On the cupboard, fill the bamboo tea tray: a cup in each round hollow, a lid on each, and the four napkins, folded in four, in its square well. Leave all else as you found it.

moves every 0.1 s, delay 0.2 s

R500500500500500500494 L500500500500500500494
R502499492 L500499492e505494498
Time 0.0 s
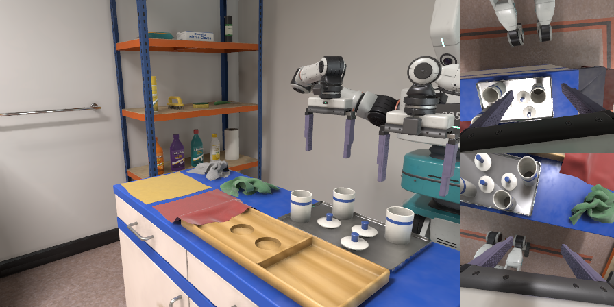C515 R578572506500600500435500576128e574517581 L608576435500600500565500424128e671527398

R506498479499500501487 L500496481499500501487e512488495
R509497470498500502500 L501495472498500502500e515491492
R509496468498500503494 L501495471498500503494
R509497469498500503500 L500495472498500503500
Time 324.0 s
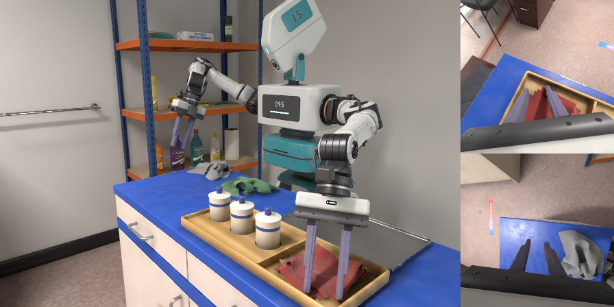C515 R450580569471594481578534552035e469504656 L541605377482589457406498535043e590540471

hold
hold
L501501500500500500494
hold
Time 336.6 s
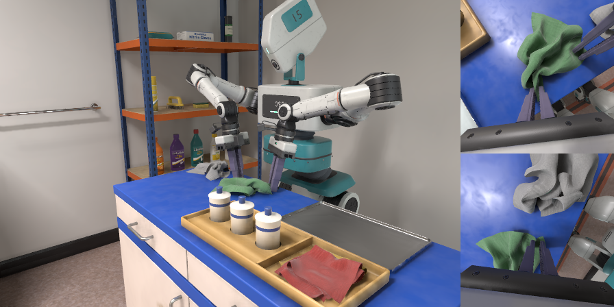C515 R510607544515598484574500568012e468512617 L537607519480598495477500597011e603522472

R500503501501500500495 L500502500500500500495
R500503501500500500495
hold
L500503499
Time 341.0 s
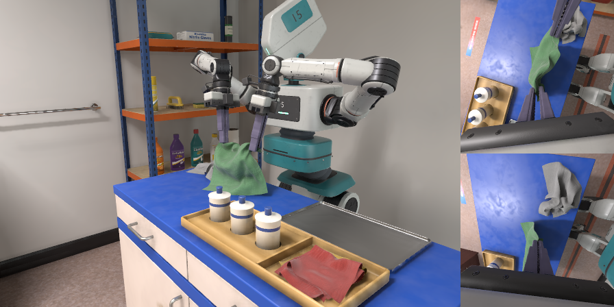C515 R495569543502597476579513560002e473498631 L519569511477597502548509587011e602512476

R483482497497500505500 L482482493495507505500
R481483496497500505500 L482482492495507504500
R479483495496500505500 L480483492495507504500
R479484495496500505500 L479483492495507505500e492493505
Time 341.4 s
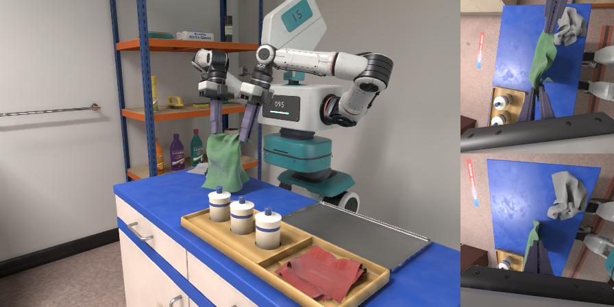C515 R488560541496596471578521559002e473496634 L511561508472596499558517579011e597510477

R478484495497500504500 L479484492496507505500e493493505
R477485495497500504500 L479485492496507505500
R475486494496500505500 L478486492495507504500
R474486494496500505500 L478487492495507504500
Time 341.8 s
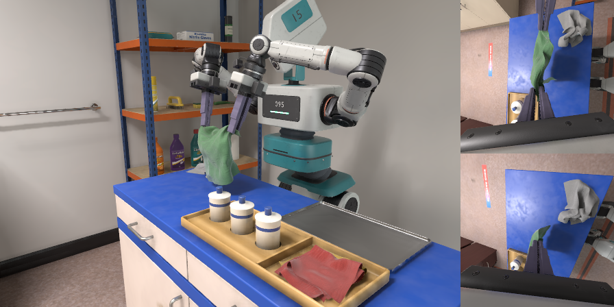C515 R480554540491594467577528558002e474495636 L503554505467594496564525572011e593507479

R474487493497500505500e501498501 L477488491495507505500
R473489493497500505500e501499500 L476489491495507505500
R472490492496500505500e499501500 L476490491495507505500
R473491493496500504500 L478491492496506504500
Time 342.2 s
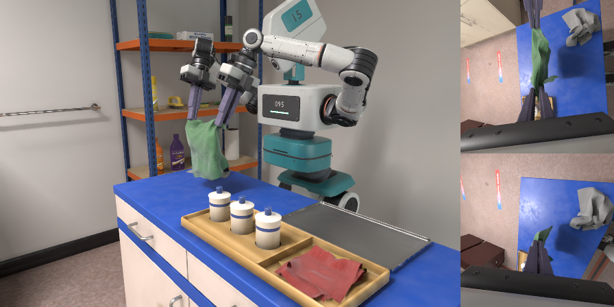C515 R467547536483591462574537556002e473495637 L492548501460591494571536561011e589506481

R484494496 L486494495498504503500
R495498499
R500500499500501501500
hold
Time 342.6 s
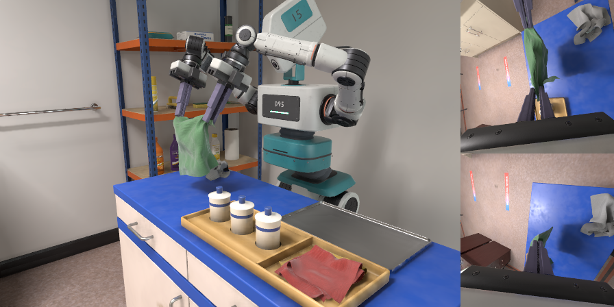C515 R458544534480589458572542554002e473496637 L485545498455589493573542554011e584506482

hold
hold
hold
hold
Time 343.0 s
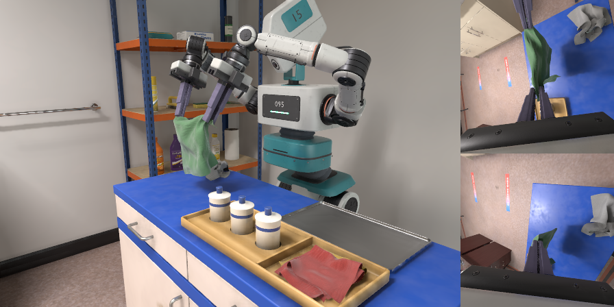C515 R458544534479588458572543554002e473496636 L485544498455589493573542554011e584506482

hold
hold
hold
hold
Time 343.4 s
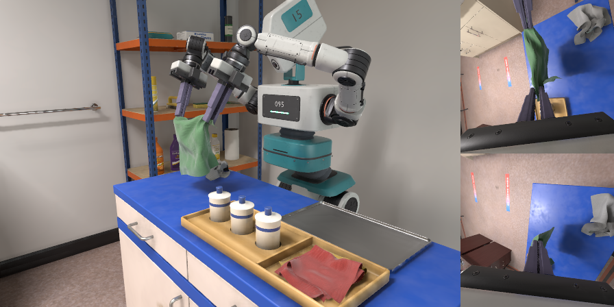C515 R458544534479588458572543554002e473496636 L485544498455589493573542554011e584506482

hold
hold
hold
hold
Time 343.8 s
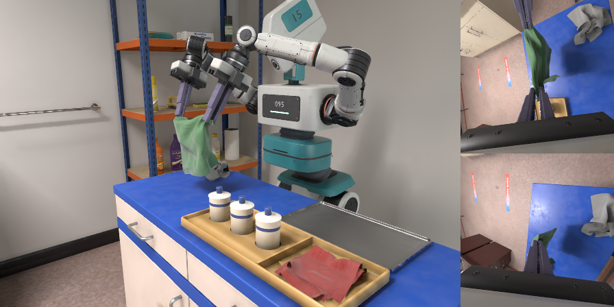C515 R458544534479588458572543554002e473496636 L485544498455589493573542554011e584506482

hold
hold
hold
hold
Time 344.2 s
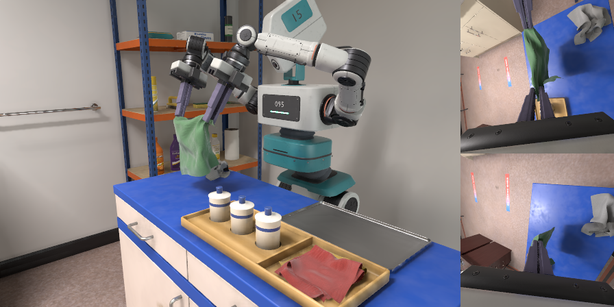C515 R458544534479588458573543554002e473496636 L485544498455589493573542554011e584506482

hold
hold
hold
hold
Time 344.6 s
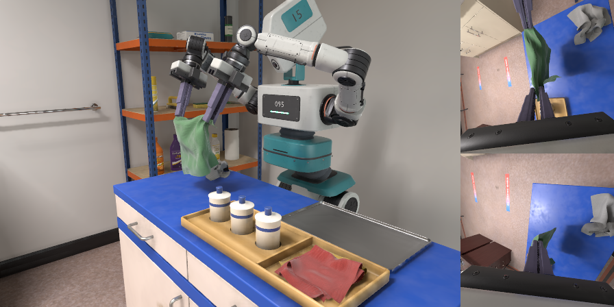C515 R458544534479588458573543554002e473496636 L485544498455589493573542554011e584506482

hold
hold
L499500500499500500500
R497500499499500501500 L498500498498500502500
R494500499498500503500 L497500496498500503500
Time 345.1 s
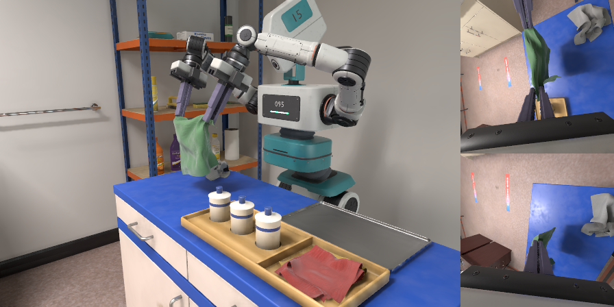C515 R458544534479588458573543554002e473496636 L485544498455589493573542554011e584506482

R494500498497500503500 L496500494498500503500
R494500498497499503500 L496500494497500503500
R494500498498500503500 L496500495497500504500
R494500498498500504500 L496500495497499504500
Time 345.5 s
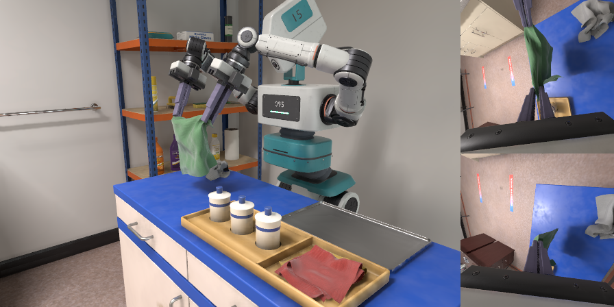C515 R456544533476586455571547552002e473496638 L483545496451587490571546552011e585507482

R494500497497500504500 L497500495498500503500
R493500498497500503500 L496500495498500503500
R493499498497500503500 L496500495497500504500
R494500498498500503500 L497500494497500504500
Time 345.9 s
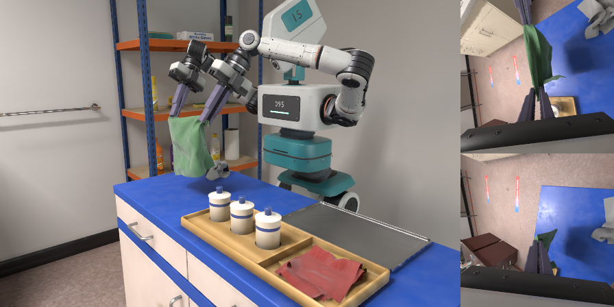C515 R453544532471583452568553551002e472497639 L482544494447583486569552551011e587507481

R494500498498500503500 L497500494498500503500
R493501499498500504500 L497500494498500503500
R501500501500500500500 L501500501500500500500
hold
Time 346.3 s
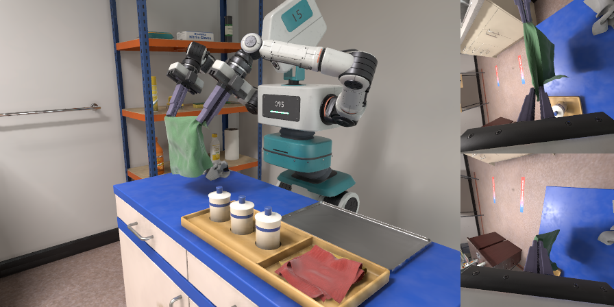C515 R451544531468580449565558549002e472497640 L480544492442580483566558549011e588508480

hold
hold
hold
hold
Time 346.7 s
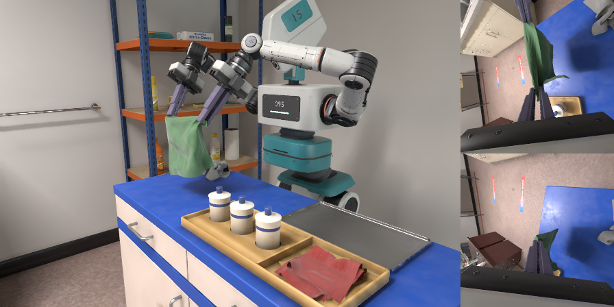C515 R451544532468580449566557549002e472497641 L480544492443580484566557549011e588508480

hold
R499500501500500501500 L500500500499500500500
hold
hold
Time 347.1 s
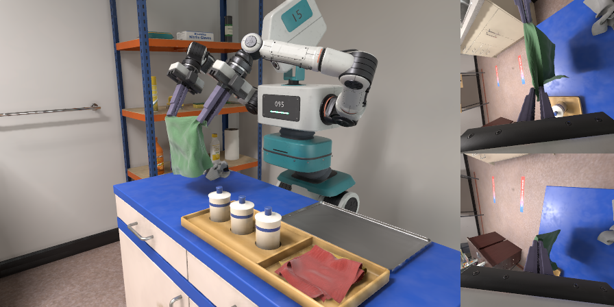C515 R451544532468580449566557549002e472497641 L480544492443580484566557549011e588508480

hold
hold
hold
hold
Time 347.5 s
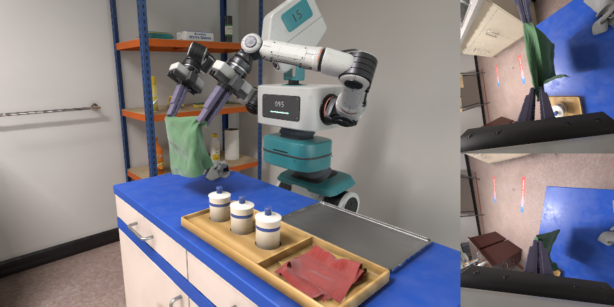C515 R451544532468580449565558549002e472497641 L480544492443580483566557549011e588508480

hold
hold
hold
hold
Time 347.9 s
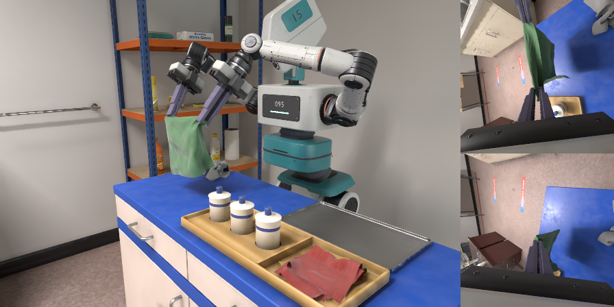C515 R451544532468580449565558549002e472497641 L480544492443580483566557549011e588508480

hold
hold
hold
R492501494500501501500 L492502493499499501500
